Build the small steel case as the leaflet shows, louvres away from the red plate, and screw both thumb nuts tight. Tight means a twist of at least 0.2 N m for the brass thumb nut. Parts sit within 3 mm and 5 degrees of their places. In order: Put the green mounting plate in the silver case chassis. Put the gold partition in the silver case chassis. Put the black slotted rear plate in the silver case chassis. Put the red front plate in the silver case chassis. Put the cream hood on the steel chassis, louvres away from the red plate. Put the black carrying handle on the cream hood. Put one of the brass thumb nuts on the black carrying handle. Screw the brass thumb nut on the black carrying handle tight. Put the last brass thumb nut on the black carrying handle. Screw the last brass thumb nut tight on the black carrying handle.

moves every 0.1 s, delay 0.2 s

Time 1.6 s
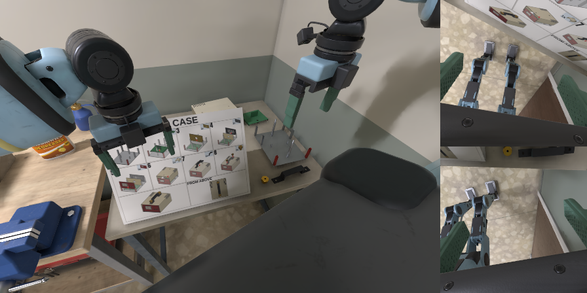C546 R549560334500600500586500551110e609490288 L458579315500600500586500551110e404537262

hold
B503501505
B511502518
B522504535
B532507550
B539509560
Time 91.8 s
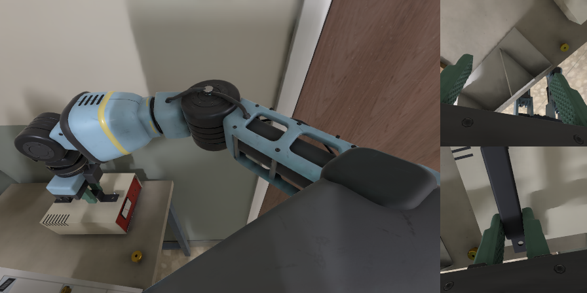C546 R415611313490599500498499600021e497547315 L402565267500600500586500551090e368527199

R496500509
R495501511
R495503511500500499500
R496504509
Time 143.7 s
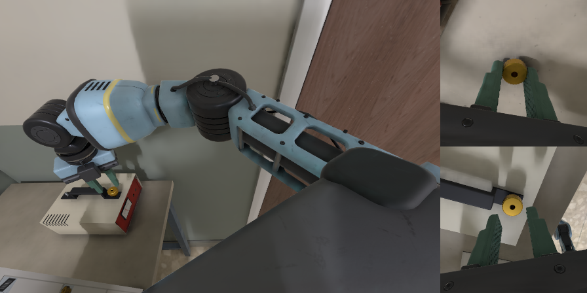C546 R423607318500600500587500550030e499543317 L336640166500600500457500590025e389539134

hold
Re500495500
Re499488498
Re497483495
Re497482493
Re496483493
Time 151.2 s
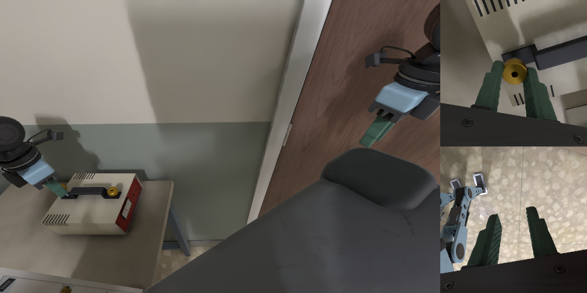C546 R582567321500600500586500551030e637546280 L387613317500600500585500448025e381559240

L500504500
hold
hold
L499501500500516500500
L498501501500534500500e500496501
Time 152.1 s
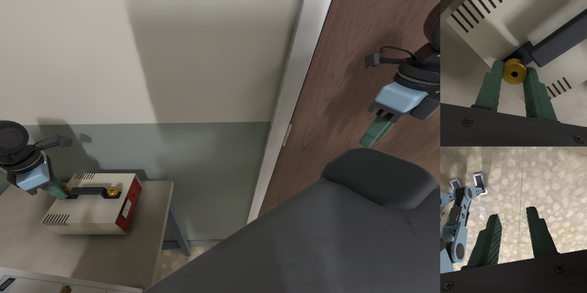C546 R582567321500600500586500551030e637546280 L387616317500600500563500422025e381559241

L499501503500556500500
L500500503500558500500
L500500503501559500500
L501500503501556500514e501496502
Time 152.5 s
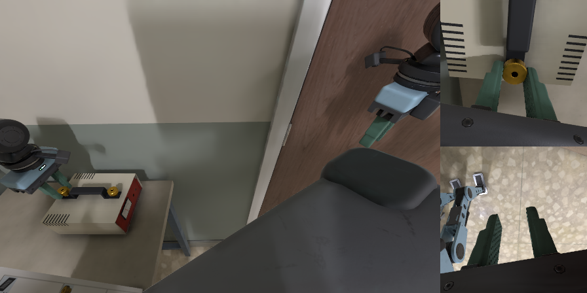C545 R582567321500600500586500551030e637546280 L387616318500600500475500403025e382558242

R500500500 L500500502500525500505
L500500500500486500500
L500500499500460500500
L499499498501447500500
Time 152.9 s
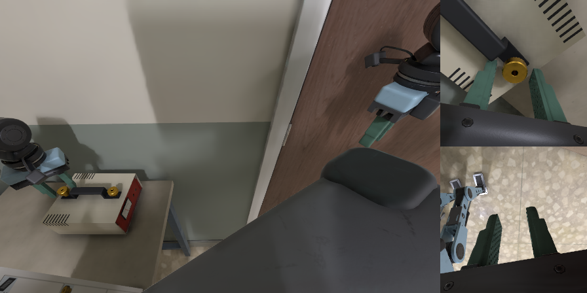C546 R582568322500600500586500551030e637546280 L387616319500600500420500441038e383557243

L499500497500442500500e497501497
L499501497500442500500
L499500498500443501500
L500499498500443500500
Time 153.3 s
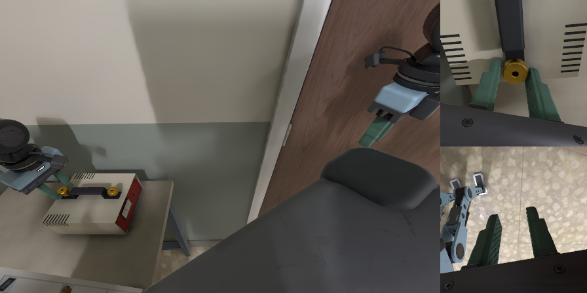C545 R582568321500600500586500551030e637546280 L387616318501600500479500402030e382558241

L502500498500444500500e499500499
L502500498500445500470
L501500499
L499500500500507500500
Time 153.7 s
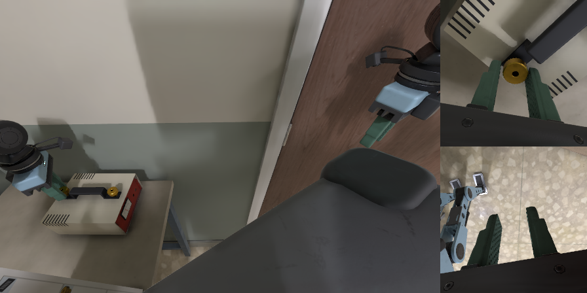C546 R582567321500600500586500551030e637546280 L387615317500600500552500415030e381559240

L499500501500535500500
L498500502500549500500
L499500503500555500500e502495503
L499500503500556500500
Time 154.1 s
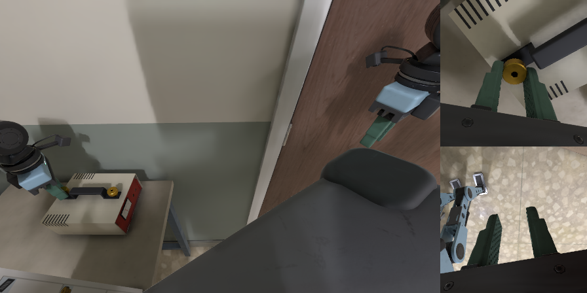C546 R582567321500600500586500551030e637546280 L387615317500600500563500422025e381559240

L499500503500556500500
L500500503500557500500
L500500503500558500500
L501500503500558500500e501495503
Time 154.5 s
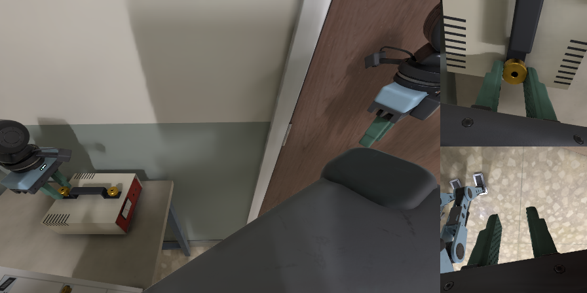C545 R582568321500600500586500551030e637546280 L387616318500600500484500401025e382558241

L501500502500540501514
L500500501500502501505
L499500500500469500500
L499500498500451500500
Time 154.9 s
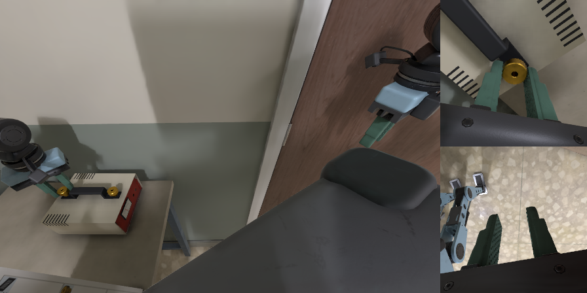C545 R582567321500600500586500551030e637546280 L387616319500600500422500437026e382557242

L499500497500444500500e498501497
L499500497500442500500
L499500498500442500500
L500501498500443500500
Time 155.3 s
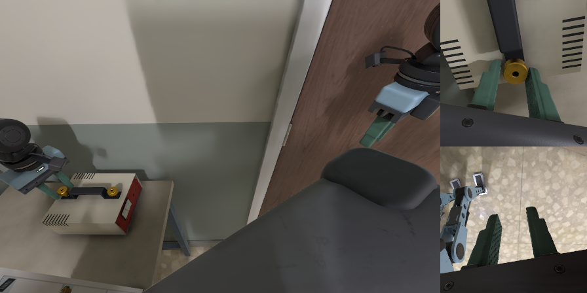C546 R582567321500600500586500551030e637546280 L387616318500600500470500405030e382558241

L501501498500443500500e499501498
L501500498500444500500
L501499499500456500470
L501500499500491500500
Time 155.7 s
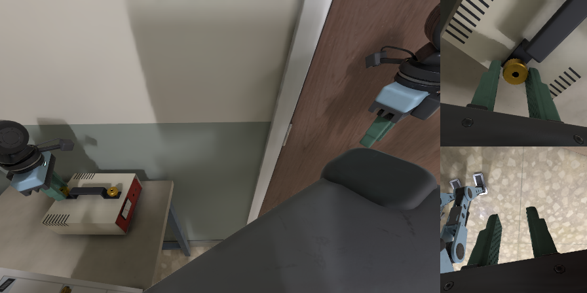C546 R582567321500600500586500551030e637546280 L387616318500600500544500410030e381559240

L500500501500526500500
L499500502500546500500e500496502
L499500503500553500500
L499500503500555500500
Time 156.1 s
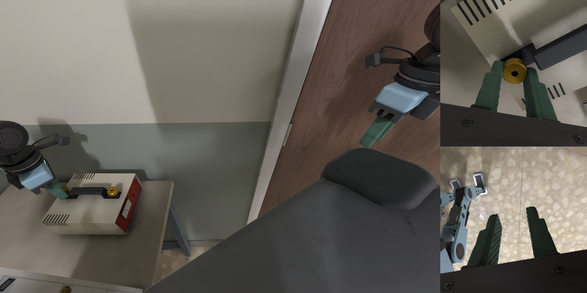C546 R582567321500600500586500551030e637546280 L387616317500600500568500427025e381560240

L500500503500556500500
L500500503500557500500e501495502
L501500503500558500500
L501500503500559500500
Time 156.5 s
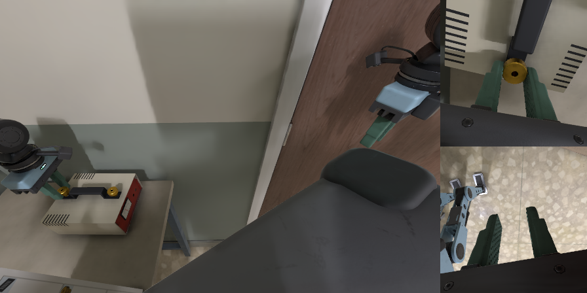C546 R582567321500600500586500551030e637546280 L387615318500600500493500400025e382559241

L501500502500552500515
L501500501500518500505
L500500500500480500500e500498500
L499501499500456500500
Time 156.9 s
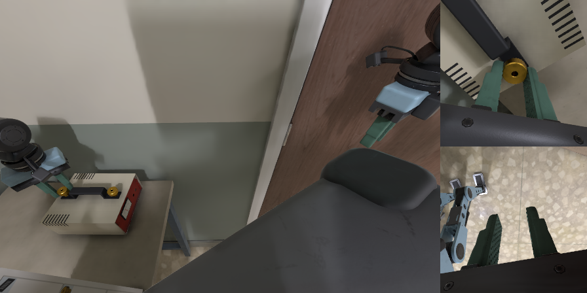C546 R582567321500600500586500551030e637546280 L387616319500600500426500433025e382557242

L498500498500446500500
L499500497500442500500
L499500497500442500500e498501496
L500500497500443500500
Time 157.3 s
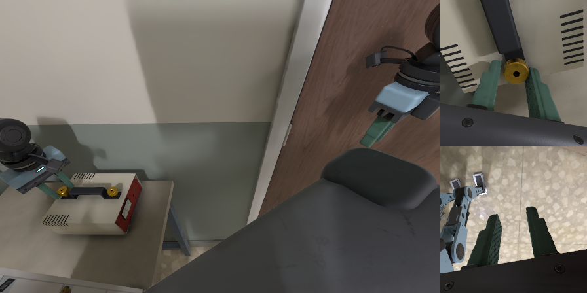C546 R582567321500600500586500551030e637546280 L387616319500600500462500407030e382558242

L501500498500443500500
L501501498500444500500e499502498
L501500498500447500470
L501499499500476500500
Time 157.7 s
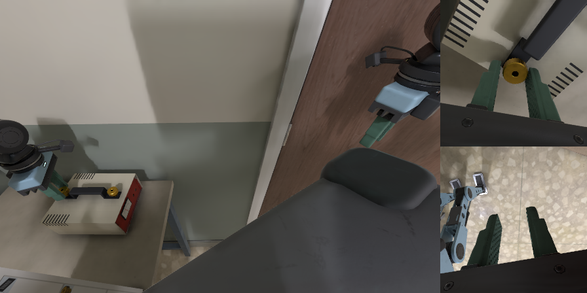C546 R582567321500600500586500551030e637546280 L387616318500600500546500411030e382559241

L500500501500514500500
L499500502500540500500
L499500502500551500500
L499500503500555500500e501495502
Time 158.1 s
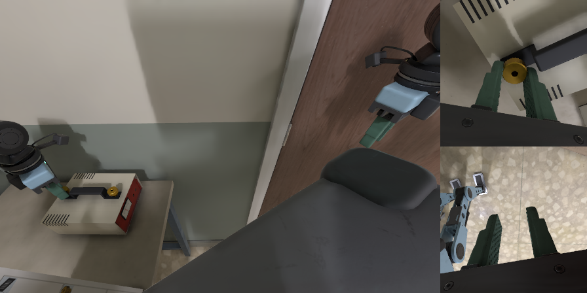C546 R582567321500600500586500551030e637546280 L387616317500600500573500431025e381560240

L500500503500556500500
L500500503500556500500
L501500503500557500500
L501500503500558500500e501496502
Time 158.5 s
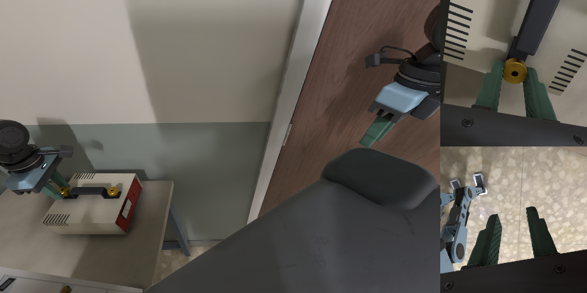C545 R582567321500600500586500551030e637546280 L387616318500600500501500400025e382558241

L502500502500559500500
L501500502500544500500
L501500501500519500500
L500500501500504500500
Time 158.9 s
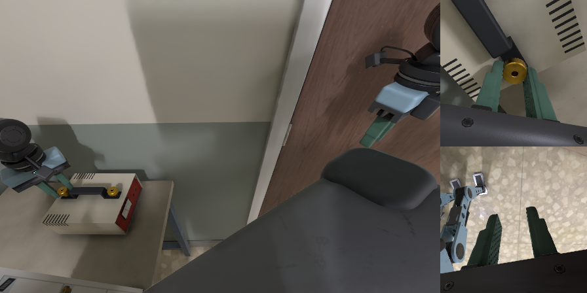C546 R582567321500600500586500551030e637546280 L387616319500600500424500435025e382557242

hold
L500500501500500500514
L500500500500490500505
L499500500500474500500
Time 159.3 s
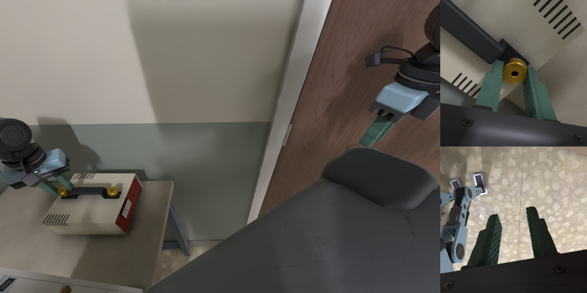C545 R582567321500600500586500551030e637546280 L387616319500600500414500449025e382557242

L500500499500459500500e499499499
L499500498500449500500
L498500497500443500500
L499501497500441500500
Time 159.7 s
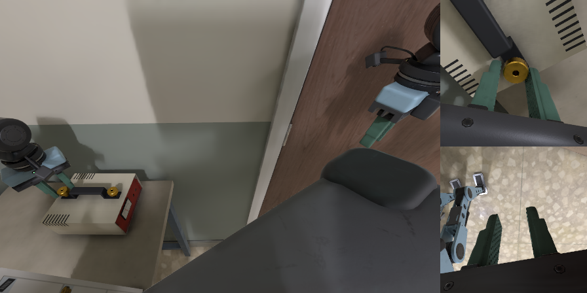C546 R582567321500600500586500551030e637546280 L387616319500600500437500422030e382557242

L500500497500442500500e498501497
L500500498500444500500
L501499498500444500500
L502500498500444500500
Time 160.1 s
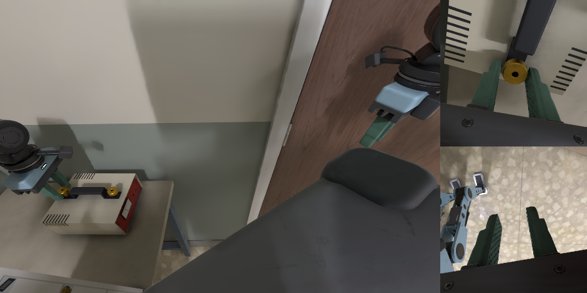C546 R582567321500600500586500551030e637546280 L387616318500600500518500402030e382559241

L501500499500462500470e499499499
L500501500500500500500
L499500501500531500500
L498500502500547500500
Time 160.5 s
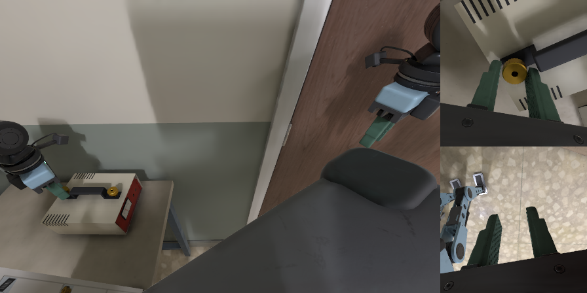C546 R582567321500600500586500551030e637546280 L387616317500600500580500440026e381559240

L499500502500554500500
L499500503500556500500
L499500503500556500500e501495503
L500500503500557500500
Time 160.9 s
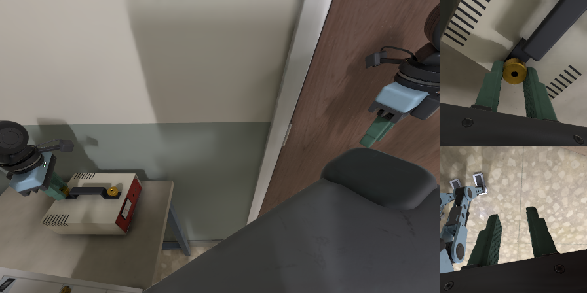C546 R582567321500600500586500551030e637546280 L387616318500600500540500408025e381559241

L500500503500558501500
L501499503500558500500
L501499502500546500514e501496502
L500500501500510500505
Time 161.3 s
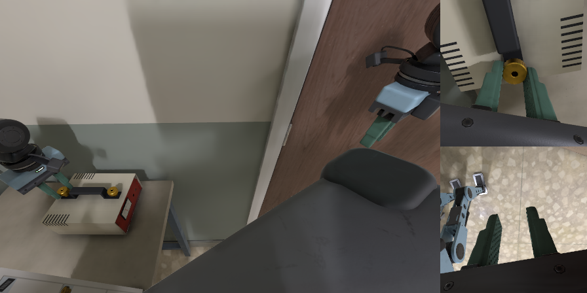C546 R582567321500600500586500551030e637546280 L387616319500600500447500415025e382558242

L499500500500475500500
L499501499500454500500
L499500498500445500500
L499500497500442500500e498500497
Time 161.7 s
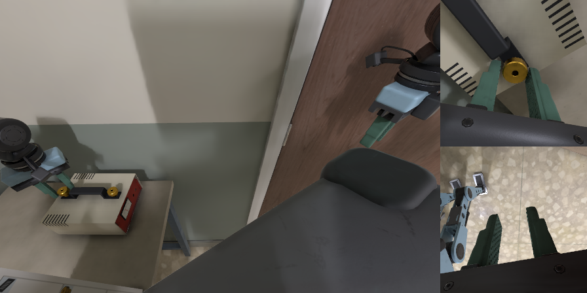C546 R582567321500600500586500551030e637546280 L387616319500600500431500428030e382557242

L500500497500441501500
L500500497500442501500
L501501497500444500500
L501500498500444500500e499501498
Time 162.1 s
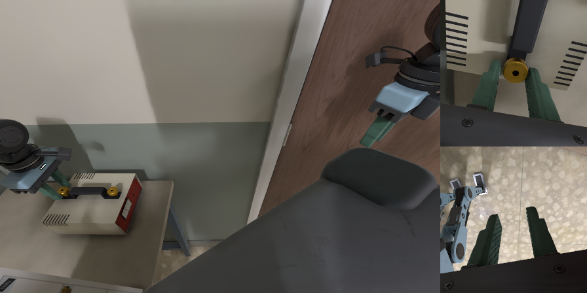C546 R582567321500600500586500551030e637546280 L387615318500600500509500400030e382558241

L501500499500451500470
L500500500500484500500
L500500501500520500500
L499500502500542500500
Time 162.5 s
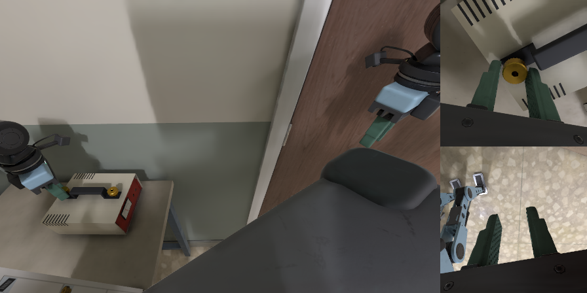C546 R582567321500600500586500551030e637546280 L387616317500600500574500432030e381559240

L499500502500552500500e500495502
L499500503500555500500
L499500503500556500500
L500500503500557500500
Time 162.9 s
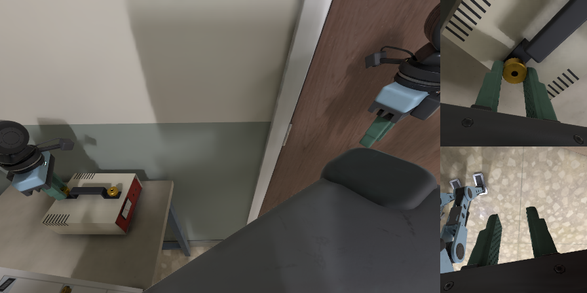C546 R582567321500600500586500551030e637546280 L387616318500600500538500408025e381559241

L501500503500558500500
L501500503500558500500e501495503
L501500502500556500515
L501500501500526500505
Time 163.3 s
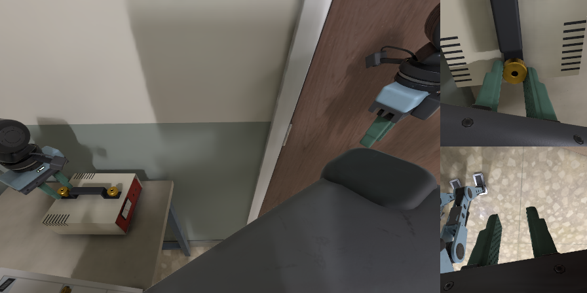C546 R582567321500600500586500551030e637546280 L387616319500600500455500411025e382558242

L500500500500487500500
L499500499500460500500
L498500498500447500500e499500498
L499501497500442500500
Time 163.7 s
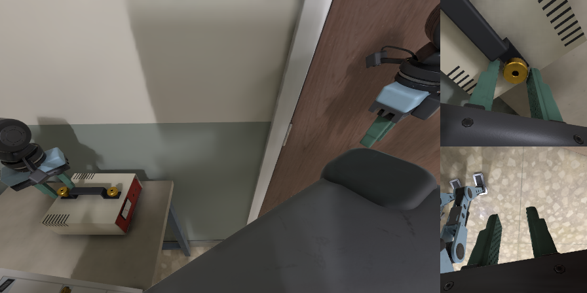C546 R582567321500600500586500551030e637546280 L387616319500600500426500433030e382557242

L499500498500441500500
L500501498500442500500
L500500498500444500500e499501498
L501500497500444500500
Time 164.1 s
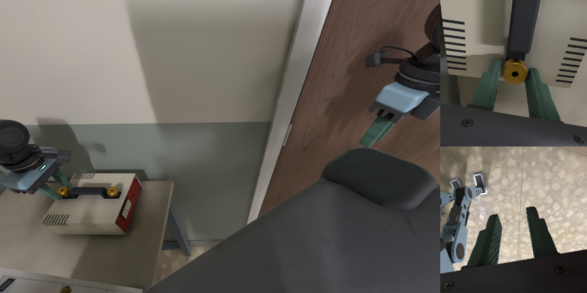C546 R582567321500600500586500551030e637546280 L387616318500600500490500400030e382558241

L502499498500445500470
hold
L500500501500507500500
L499500502500535500500e500496501
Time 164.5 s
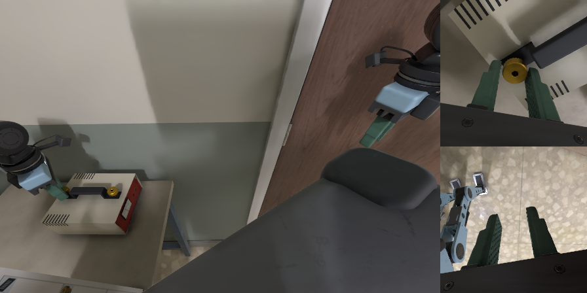C546 R582567321500600500586500551030e637546280 L387616317500600500576500435026e381560240

L499500502500550500500
L499500503500555500500
L499500503500555500500
L500500503500556500500e502495503
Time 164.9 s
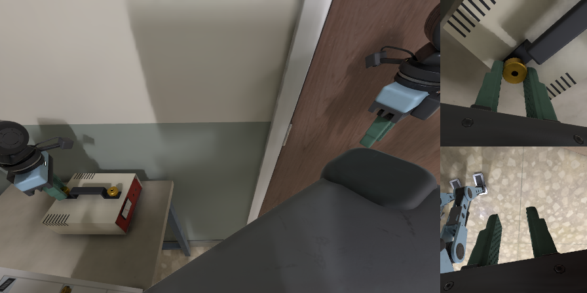C545 R582567321500600500586500551030e637546280 L387616318500600500545500411025e381559240

L500500503500558500500
L501500503500558500500
L501500502500558500500
L501500502500547500500
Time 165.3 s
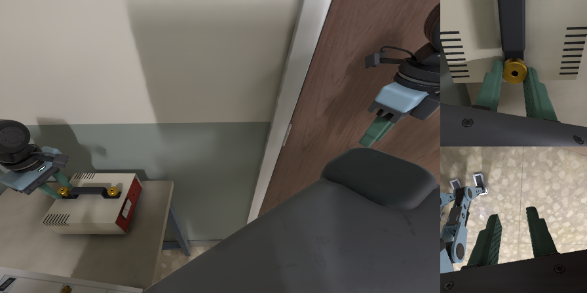C545 R582568321500600500586500551030e637546280 L387616319500600500462500407025e382558242

L501500501500524500500
L500500501500507500500
hold
hold
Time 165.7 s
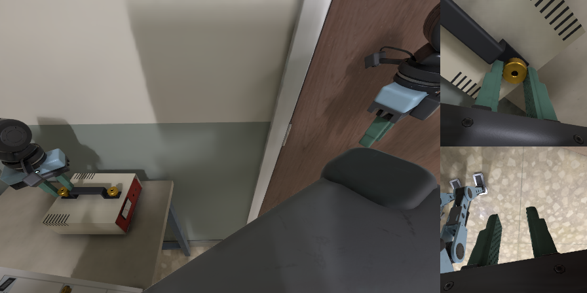C546 R582568321500600500586500551030e637546280 L387616319500600500414500448025e382558242

L499499500500484500515e499496500
L499499500500466500505
L499499499500453500500
L499500498500446500500
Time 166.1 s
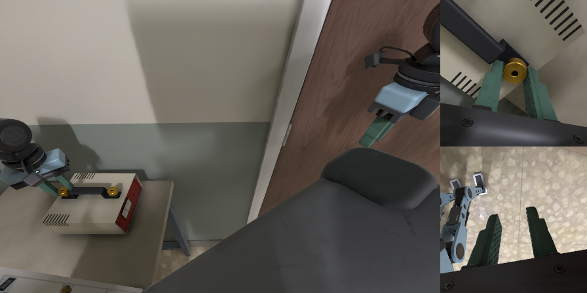C546 R582568321500600500586500551030e637546280 L387616319500600500419500442029e382557242

L499500497500444500500e498501498
L499501497500444500500
L499500498500444500500
L500500498500444500500
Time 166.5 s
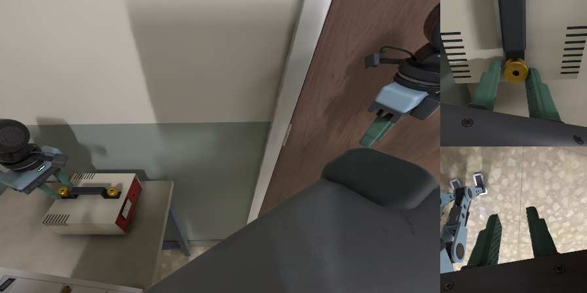C546 R582568321500600500586500551030e637546280 L387616319500600500472500404030e382558241

L501500498500444500500e499500499
L502500498500446500470
L501500499500472500500
L500500500500510500500
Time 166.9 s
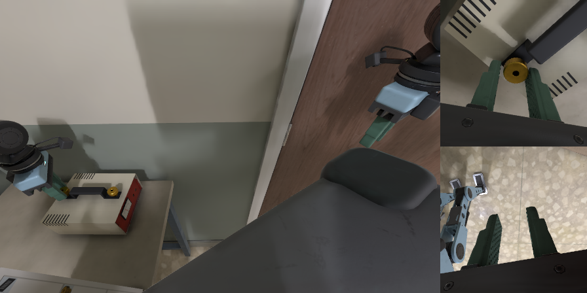C546 R582567321500600500586500551030e637546280 L387616318500600500562500421030e381559240

L498500502500537500500
L498500502500551500500
L498500503500556500500e501495503
L499500503500556500500
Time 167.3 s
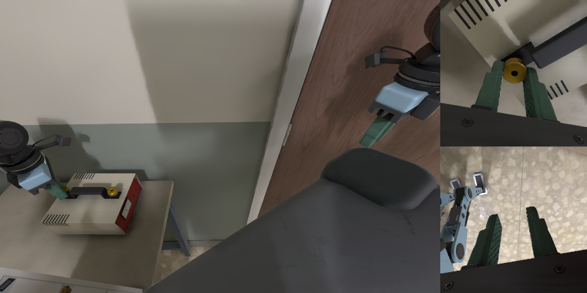C546 R582567321500600500586500551030e637546280 L387616317500600500562500421025e381559240

L499500503500556500500
L500500503500557500500
L500500503500558500500e502496503
L501500503500559500500
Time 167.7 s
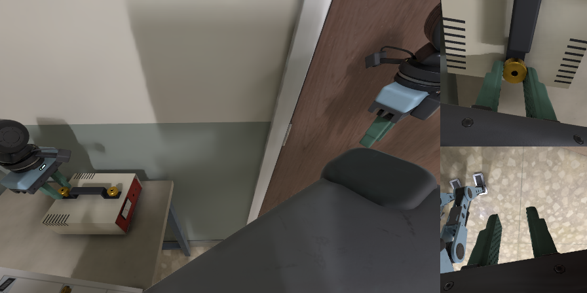C545 R582567321500600500586500551030e637546280 L387616318500600500481500402025e382558241

L500500502500537500515
L499500501500498500505
L499500500500466500500
L499501498500450500500e498500498
